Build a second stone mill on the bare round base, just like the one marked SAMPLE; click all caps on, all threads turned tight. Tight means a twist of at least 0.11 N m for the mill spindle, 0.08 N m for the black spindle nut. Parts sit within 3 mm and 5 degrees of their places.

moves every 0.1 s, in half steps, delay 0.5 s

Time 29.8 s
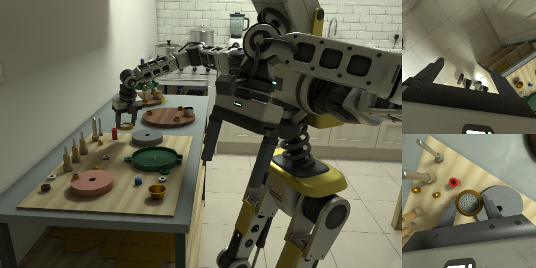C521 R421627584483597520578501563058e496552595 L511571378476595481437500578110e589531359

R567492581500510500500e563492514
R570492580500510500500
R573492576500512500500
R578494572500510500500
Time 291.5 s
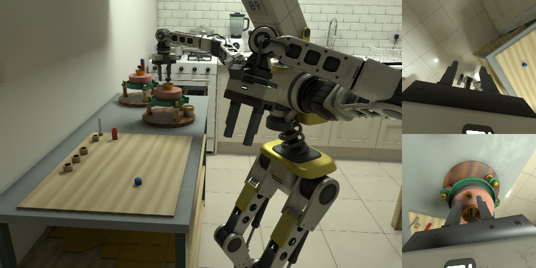C521 R452599671501600500589499546035e519552646 L519575423477595481436500577051e596542407

hold
hold
hold
R505500502500512500500
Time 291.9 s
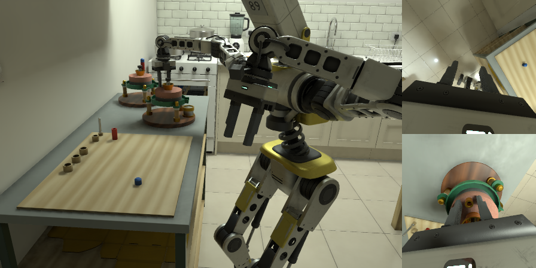C521 R452605671500600500589500546018e520553647 L519575423477595481436500577051e596542407

R510500503500522500500
R513500506500528500500
R517500506499530498500
R520500507499532498500
R520500507499532498500
R522500506501532497500
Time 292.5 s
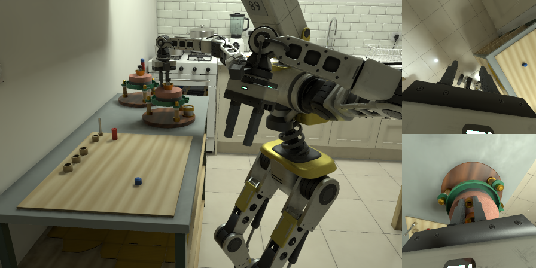C521 R452605671500600500590500543019e520552647 L519575423477595481436500577051e596542407

R521500505501532497500
R523500504499530498500e516496502
R522500502499526498500e514498503
R518500502501520497500e513498501
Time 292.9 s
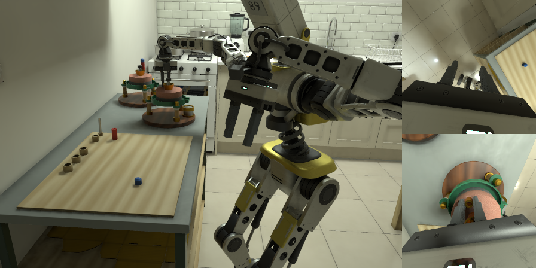C521 R454605672500600500597500523019e522551647 L519575423477595481436500577051e596542407

R515500500501514497500
hold
hold
hold
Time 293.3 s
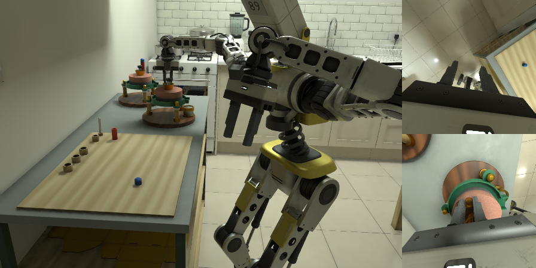C521 R457605672499600500600501499019e525550647 L519575423477595481436500577051e596543407

R509500501499502498500
R511500500499504498500
R511500500501504497500
hold
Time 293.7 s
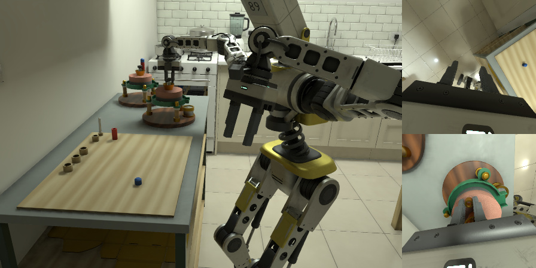C521 R459605672499600500599500488019e527549648 L519575423477595481436500577051e596543407

hold
R503500501
R498500501499498498513
hold
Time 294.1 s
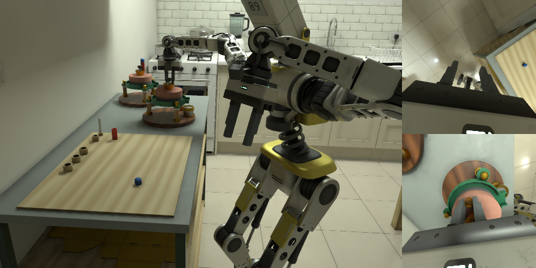C521 R459605672499600500599501486019e527549648 L519575423477595481436500577051e596543407

hold
hold
R498498501
R500480500
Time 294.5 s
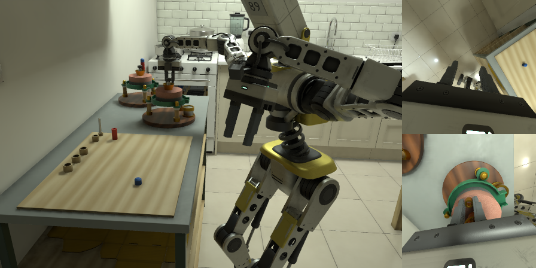C521 R459605672500600500599500485024e527549648 L519575423477595481436500577051e596543407

R499456498
R495428493502498499500
R489412487502494499493
R479424474504486499500
R471446464504480500500
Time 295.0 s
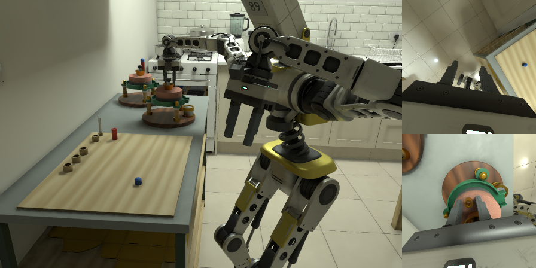C521 R459605672500600500599500486032e526549647 L519575423477595481436500577051e596543407

R460472453506474500500e472488489
R453492446506470500500
R448510439507468502500
R448522439507468502500
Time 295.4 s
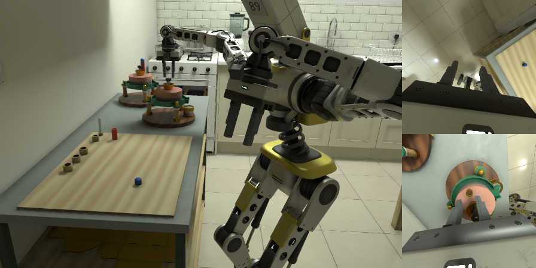C521 R458591671500600501599500488025e524546646 L519575423477595481436500577051e596543407

R448528439507468502500
R448532439508468503500
R446532440508468503500
R446530440508468503500
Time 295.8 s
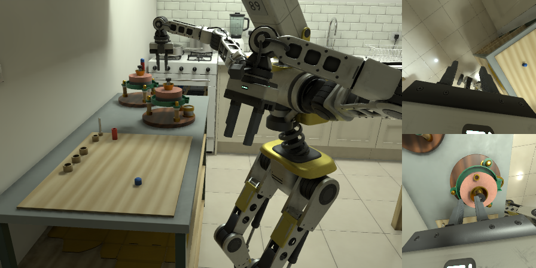C521 R449583661500600505600499507025e518544644 L519575423477595481436500577051e596542407

R454528449506472504500e450584488
R465522460503478503500e445612476
R467518461503480503500e448598467
R461524455505478502500e459556467
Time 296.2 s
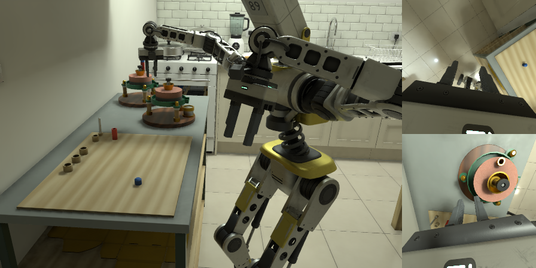C521 R438589648497599511595499530025e510549643 L519575423477595481436500577051e596542407

R452526444506472504500e463532467
R448528439507468506500e466522468
R447532437507468506500e467524466
R445532438505468507500
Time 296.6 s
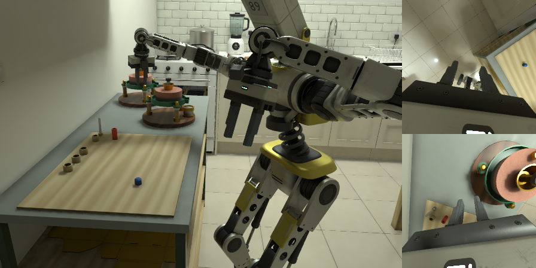C521 R427595636492599514586500551025e496571637 L519575423477595481436500577051e596543407

R445532436505468507500
R445532438505468507500
R447532437505468507500
R447532437504468509500
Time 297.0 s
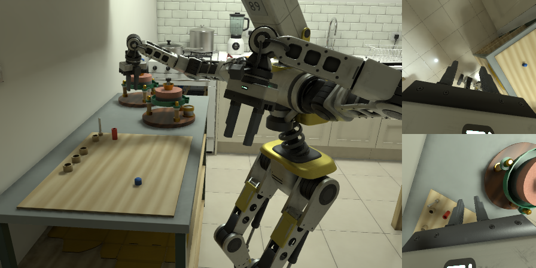C521 R418600625487598516575499566025e490576631 L519575423477595481436500577051e596543407

R448536439504468509500
R458536448502474506500
R467530459502480506500
R479524474500486504500
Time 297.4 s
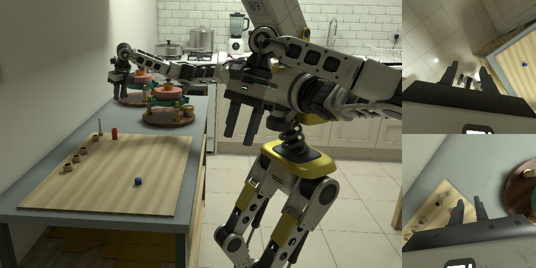C521 R406607612478596516557499582025e482581622 L519575423477595481436500577051e596543407

R489518487
R497510497
R500504500
hold
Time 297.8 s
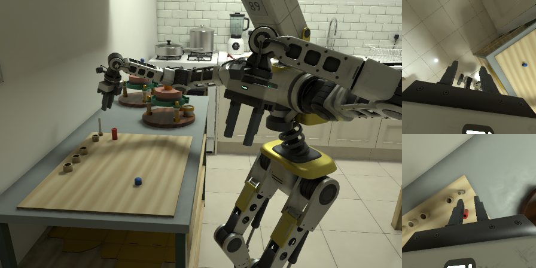C521 R395615599470595513537499593025e477584614 L519575423477595481436500577051e596543407

hold
R489506504
R479514506
R478526504501498502500
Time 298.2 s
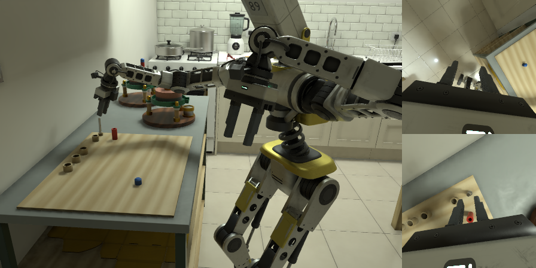C521 R392619595468594511531500595025e476586611 L519575423477595481436500577051e596543407

R484532504
R491534504
R496530501
R500522500
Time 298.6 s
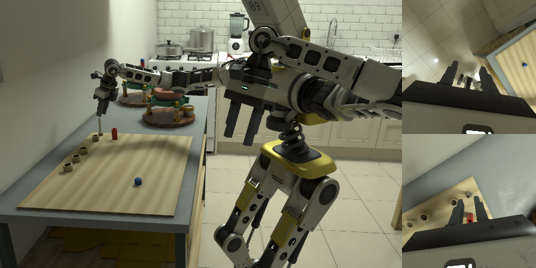C521 R390620596468594511531500595025e476586611 L519575423477595481436500577051e596543407

R500514500
hold
hold
R500500500500500500475
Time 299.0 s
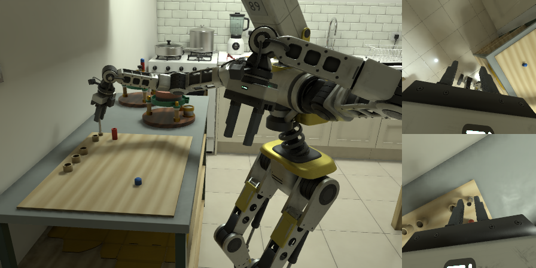C521 R387627597467594511530500595025e475587608 L519575423477595481436500577051e596543407

hold
hold
hold
hold
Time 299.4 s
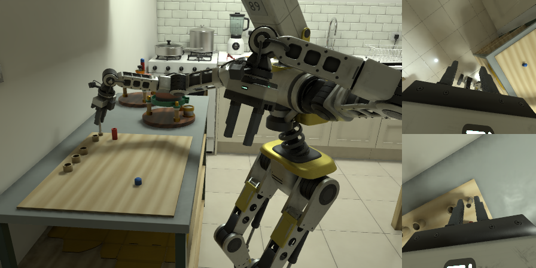C521 R387629597467594511530500595025e475588608 L519575423477595481436500577051e596543407

hold
R500480500
R501458502
R507440512
R515434526
R526434550500502500500
R538438569
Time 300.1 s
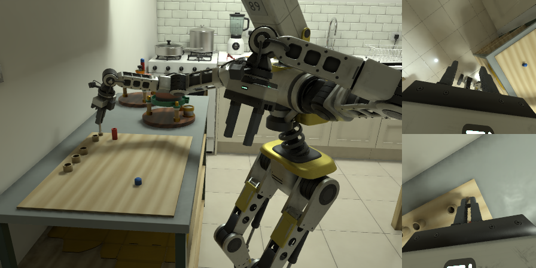C521 R387629597467594511530500595009e475588608 L519575423477595481436500577051e596543407

R546444579
R549448580
R551450579499502498500
R552450578
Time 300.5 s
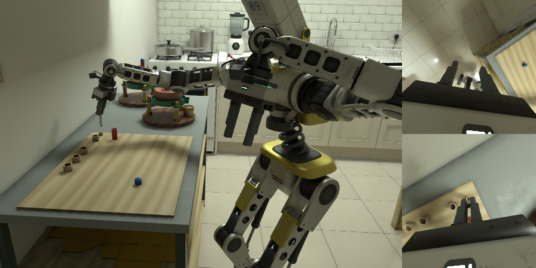C521 R390616601467594511530500595009e476583613 L519575423477595481436500577051e596543407

R558450576500502500500
R562450575
R563450572
R565450567
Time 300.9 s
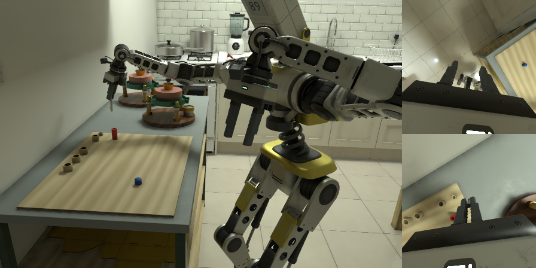C521 R399605616467594511531500595009e483579624 L519575423477595481436500577051e596543407

R568450563500502500500
R571450565
R573452564
R576454560
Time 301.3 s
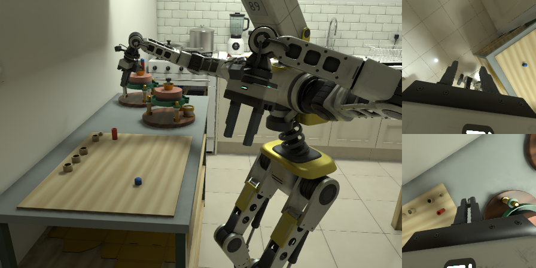C521 R411594632467594512532500595009e496569637 L519575423477595481436500577051e596543407

R579454557499502498500
R579454557
R579456553
R577462549
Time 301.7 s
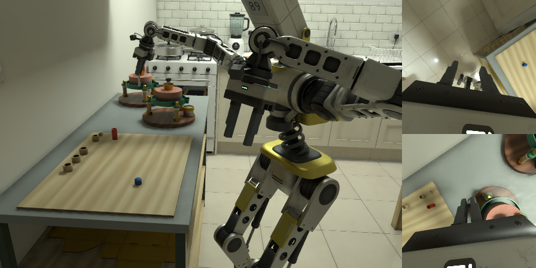C521 R426583646467594512533500594009e514550644 L519575423477595481436500577051e596543407

R566482543502502499500
R552506533
R539536523e541522505
R529558519
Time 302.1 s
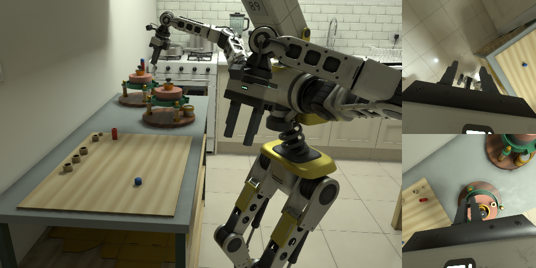C521 R443573659467594512534500594009e530543646 L519575423477595481436500577051e596543407

R518562512
R508552503
R503534501
R500520500
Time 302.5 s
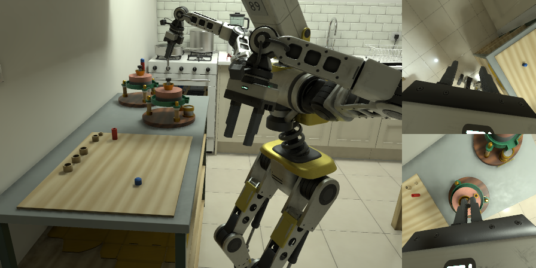C521 R459570669467594513535499594009e544543647 L519575423477595481436500577051e596543407

R500508500
hold
hold
R489504504498500501500
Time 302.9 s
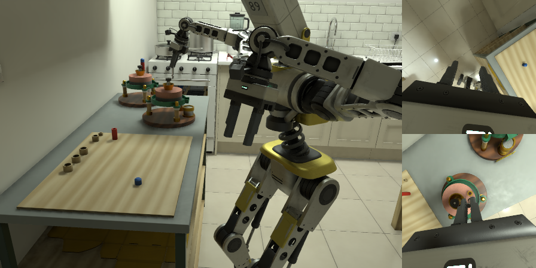C521 R462582671467594513535499594009e548547647 L519575423477595481436500577051e596543407

R478508509
R477514507
R485516506
R493516503
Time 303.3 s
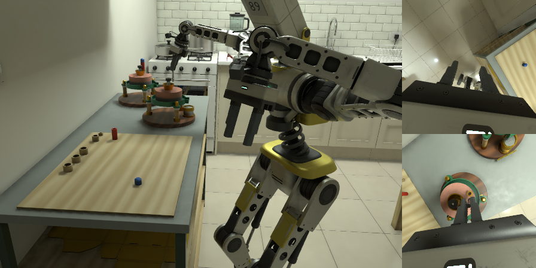C521 R462584671468594513535499594009e549547647 L519575423477595481436500577051e596543407

R498514501
R500516500
R500518500
R500514500
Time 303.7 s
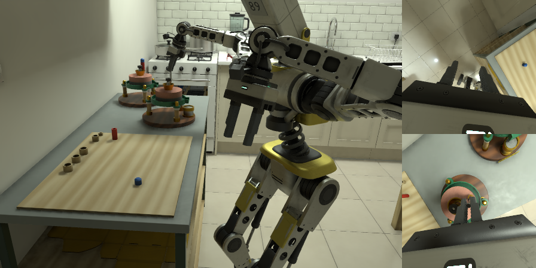C521 R458586672467594512535500594009e545548648 L519575423477595481436500577051e596543407

R500510500
R500506500
hold
hold
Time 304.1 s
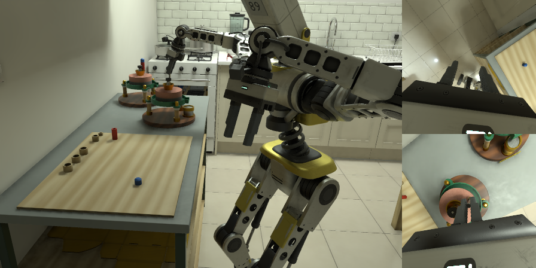C521 R458590673467594512535500594009e545549648 L519575423477595481436500577051e596543407

R500504500499500498513
hold
hold
hold
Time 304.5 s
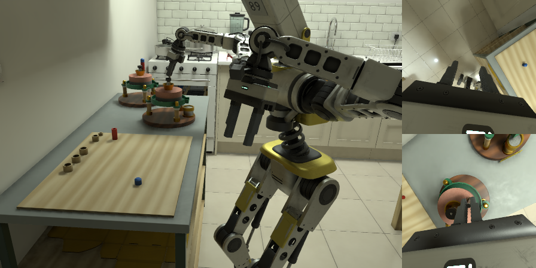C521 R458592673467594512535500594009e545549648 L519575423477595481436500577051e596543407

R499488498
R499468498
R499452496
R495444493e488492498
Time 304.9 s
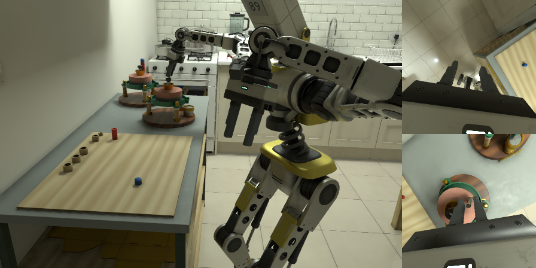C521 R458592673468594512535500594022e545549648 L519575423477595481436500577051e596543407

R488452481500500500516
R478470461500498500500
R467494438499498498500
R459516419499498496500
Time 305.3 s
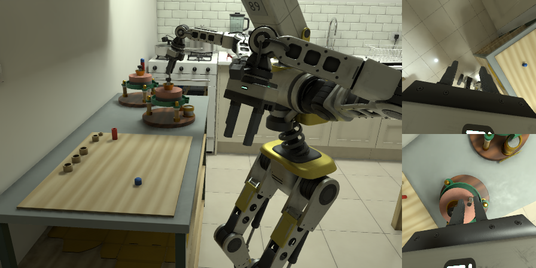C521 R457588672468594512535500594022e544548648 L519575423477595481436500577051e596543407

R454534411
R452544411499496498500
R453546413499496498500e451516500
R455548414e448522499
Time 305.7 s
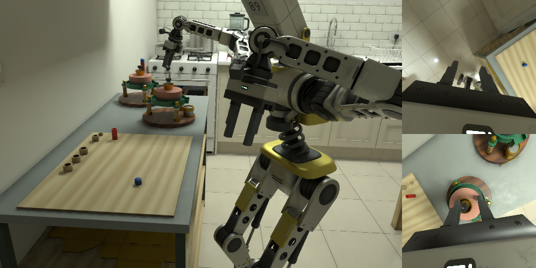C521 R453579664468594511534500594038e539546648 L519575423477595481436500577051e596543407

R455550414497498499500
R455550414499496496500
R455548413499496496500
R453548413
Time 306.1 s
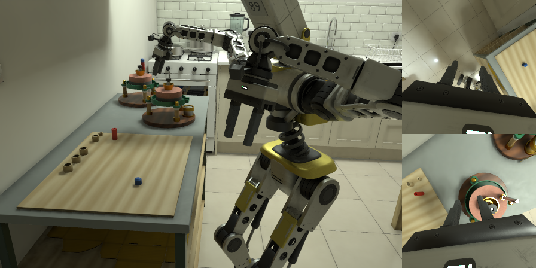C521 R444587647470595511532500595038e533546647 L519575423477595481436500577051e596543407

R454548415499498498500
R455550414499496498500
R455550414499496498500
R455550414
